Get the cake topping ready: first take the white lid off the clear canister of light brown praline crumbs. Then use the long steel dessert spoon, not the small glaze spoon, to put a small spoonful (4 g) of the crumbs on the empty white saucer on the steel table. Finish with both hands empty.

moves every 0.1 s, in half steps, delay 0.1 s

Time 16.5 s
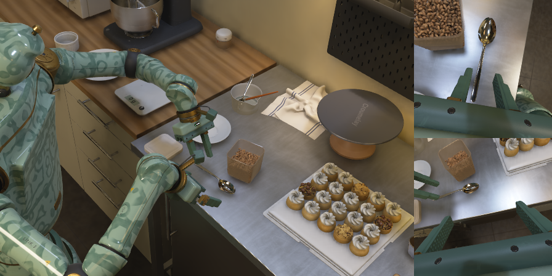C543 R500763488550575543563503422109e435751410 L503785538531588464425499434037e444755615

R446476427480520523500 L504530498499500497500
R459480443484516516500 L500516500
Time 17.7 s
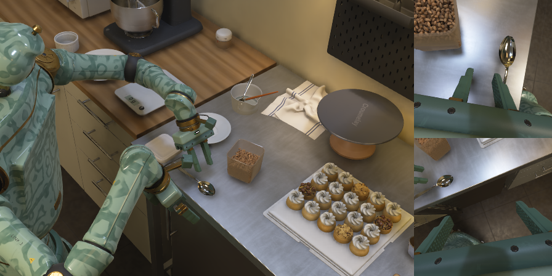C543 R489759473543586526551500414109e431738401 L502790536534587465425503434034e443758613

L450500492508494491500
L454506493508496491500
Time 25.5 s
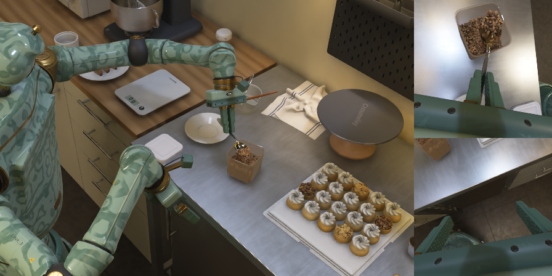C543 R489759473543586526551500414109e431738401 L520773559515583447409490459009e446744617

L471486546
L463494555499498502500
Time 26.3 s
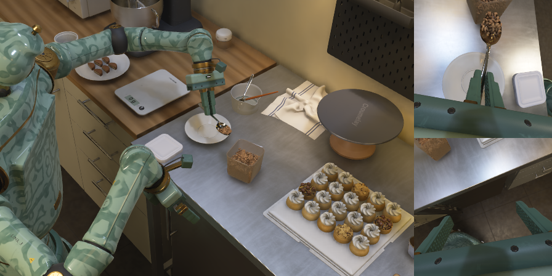C543 R489759473543586526551500414109e431738401 L505777582518583447412490454009e428745634

L458528566502496501500
L462526559
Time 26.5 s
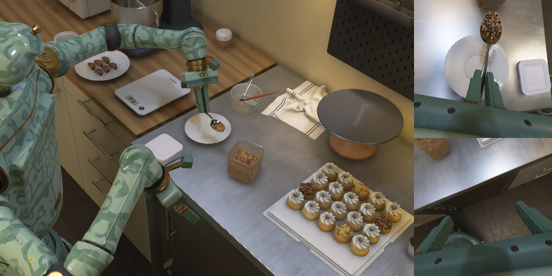C543 R489759473543586526551500414109e431738401 L501780590518583448412490453009e422744639

L467522552502498504500
L471518546
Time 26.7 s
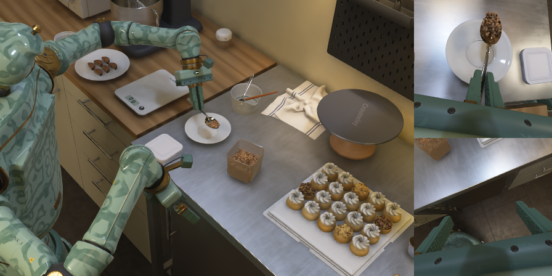C543 R489759473543586526551500414109e431738401 L497783596519584448413490452009e416743642

L479512531502498501500
L487508520
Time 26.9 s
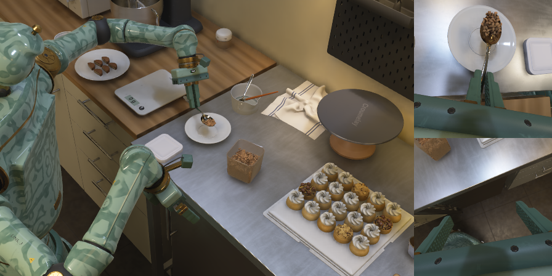C543 R489759473543586526551500414109e431738401 L493785602518584449413489451009e412742644

L493504510
hold
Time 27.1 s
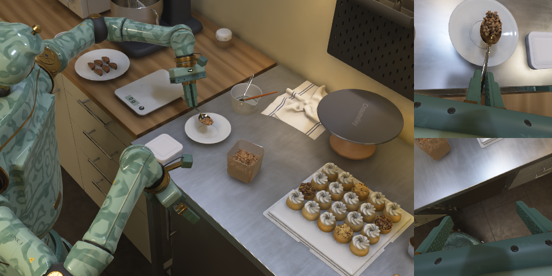C543 R489759473543586526551500414109e431738401 L492786603518584450414490451009e411742645

hold
hold
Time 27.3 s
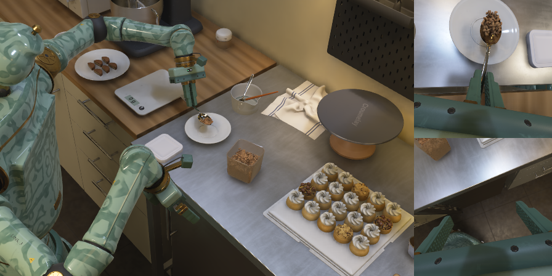C543 R489759473543586526551500414109e431738401 L492786604518584450414490451009e411742645

hold
hold
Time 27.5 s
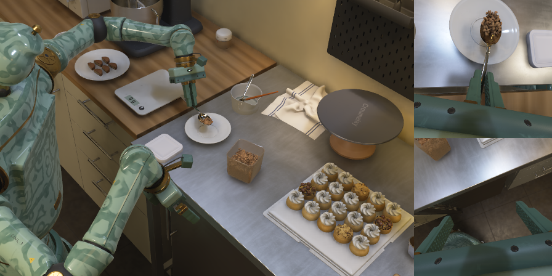C543 R489759473543586526551500414109e431738401 L492786604518585450414490451009e411742645

L499494497505500503500
L499490497514500507500
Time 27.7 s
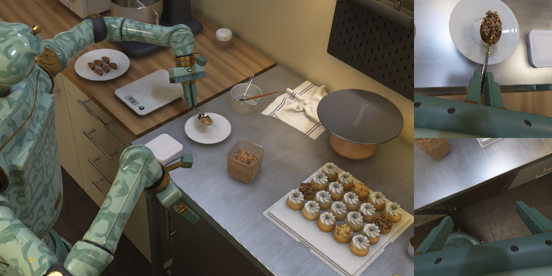C543 R489759473543586526551500414109e431738401 L492786604518584450414490451009e411742645

L501486498523500513500
L500480500528500516500
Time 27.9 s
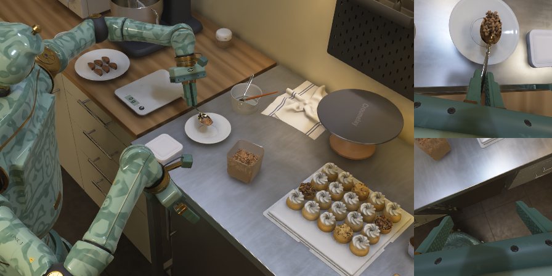C543 R489759473543586525551500414109e431738401 L492785603515588455414490450009e414741643

L500476500531500519500
L501476498532500517500
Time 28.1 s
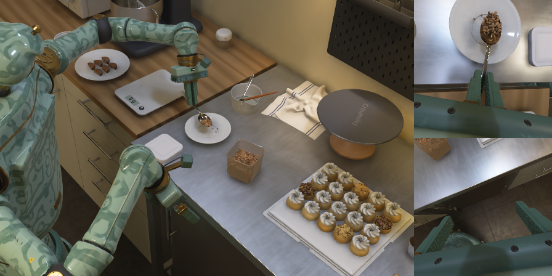C543 R489759473543586525551500414109e431738401 L492783603509593465415489449009e419740641

L502478497530500516500
L502480497526502515500
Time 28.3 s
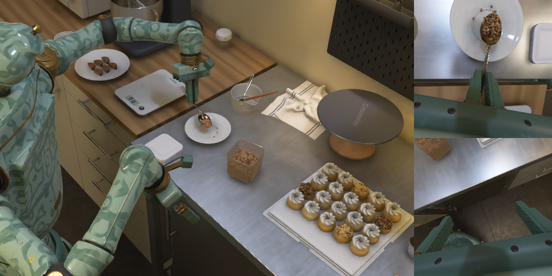C543 R489759473543586525551500414109e431738401 L492781603504597475416490447009e424739639

L502482494523500513500
L502484494521500512500
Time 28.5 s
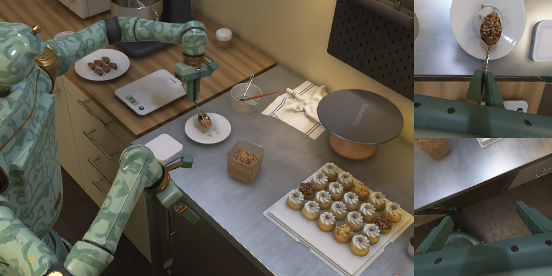C543 R489759473543586525551500414109e431738401 L492779603498599484416490447009e428737636

L502484494519500511500
L503484495519500511500
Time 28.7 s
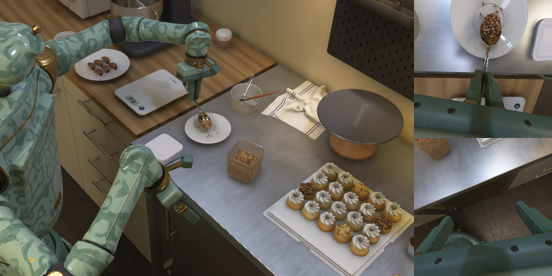C543 R489759473543586525551500414109e431738401 L493778602494599491417490446009e431735634

L503488495516500508500
L502492497511502505500
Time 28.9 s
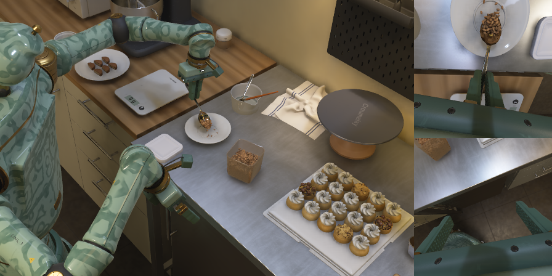C543 R489759473543586525551500414109e431738401 L493776601490599498417491445009e434733631

L499494497
L498496499502500501500
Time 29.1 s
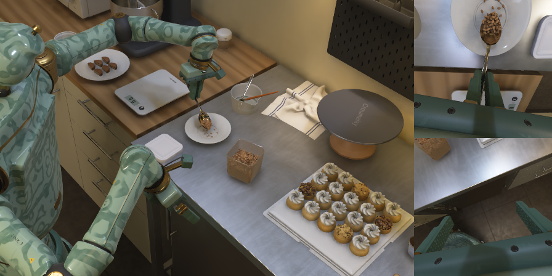C543 R489759473543586526551500414109e431738401 L493776601489599501417491445009e435732631

hold
hold
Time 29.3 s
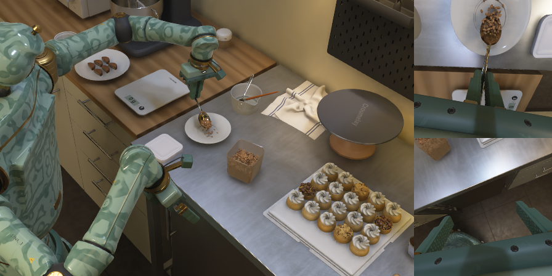C543 R489759473543586526551500414109e431738401 L493775601488599501417491445009e435732630

hold
hold
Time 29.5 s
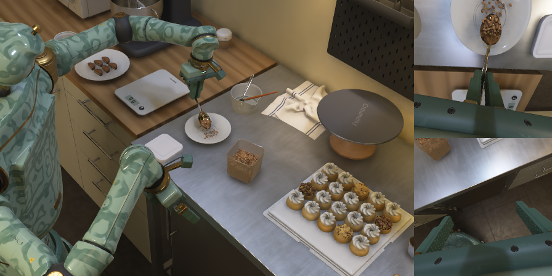C543 R489759473543586526551500414109e431738401 L493775601488599501417491445009e435732630

hold
hold
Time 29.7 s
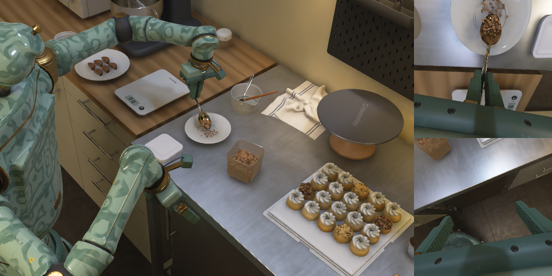C543 R489759473543586526551500414109e431738401 L493775601488599501417491445009e435732630

hold
hold
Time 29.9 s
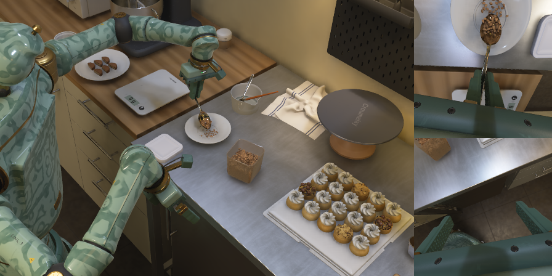C543 R489759473543586526551500414109e431738401 L493775601488599501417491445009e435732630

hold
hold
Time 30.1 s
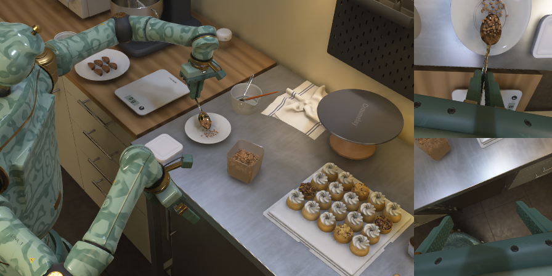C543 R489759473543586526551500414109e431738401 L493775601488599501417491445009e435732630

L499494497509500504500
L502488494516500508500
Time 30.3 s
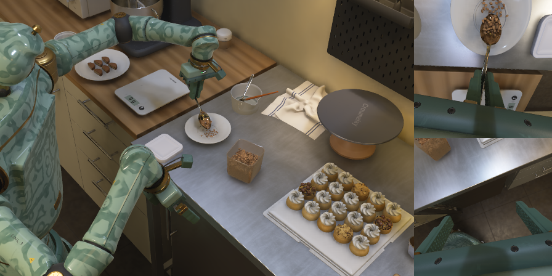C543 R489759473543586526551500414109e431738401 L493775601488599502417491445009e436731630

L506484492519500511500
L506486492518500510500
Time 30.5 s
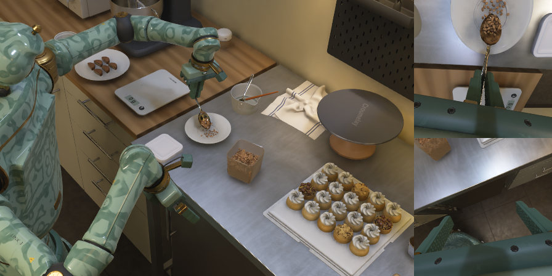C543 R489759473543586525551500414109e431738401 L494774601485599507417491444009e438730628

hold
L498496499503500502500
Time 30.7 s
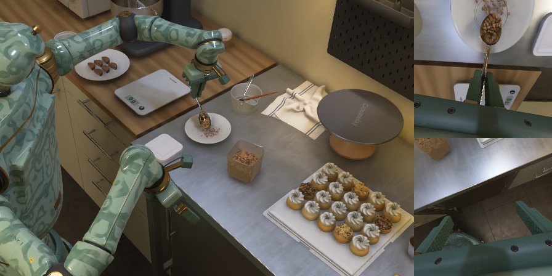C543 R489759473543586525551500414109e431738401 L494773599481597514418492444009e441727624

hold
hold
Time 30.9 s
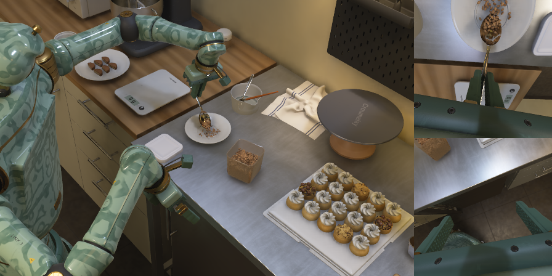C543 R489759473543586526551500414109e431738401 L494773599480597515418492444009e441727624

hold
hold
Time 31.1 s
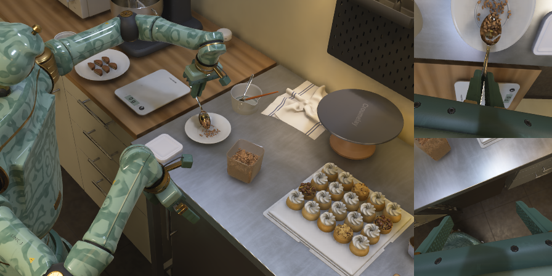C543 R489759473543586526551500414109e431738401 L494773600480597515418492444009e441727624

hold
hold
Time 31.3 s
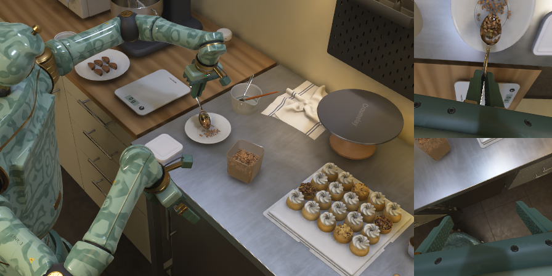C543 R489759473543586526551500414109e431738401 L494773599480597515418492444009e441727624

hold
hold
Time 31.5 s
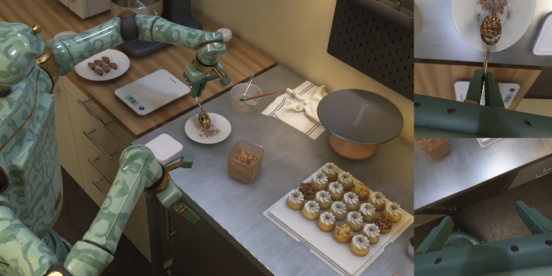C543 R489759473543586526551500414109e431738401 L494773599480597515418492444009e441727624

hold
L499502502495500497500e492496509
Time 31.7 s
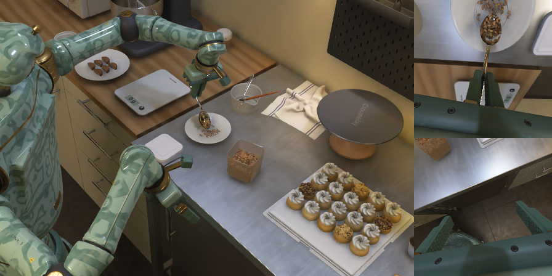C543 R489759473543586526551500414109e431738401 L494773599480597515418492444009e441727624

L497506505487500494500e481502521
L493512507477500487500
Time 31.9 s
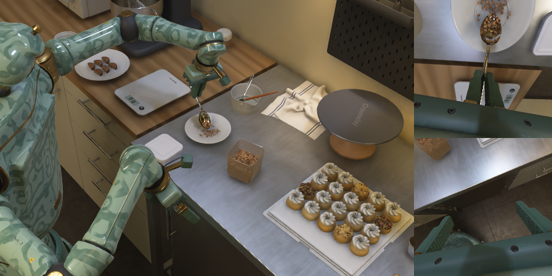C543 R489759473543586526551500414109e431738401 L494773600482598513418492444009e440727626

L492516509471500483500
L493518510466500482500
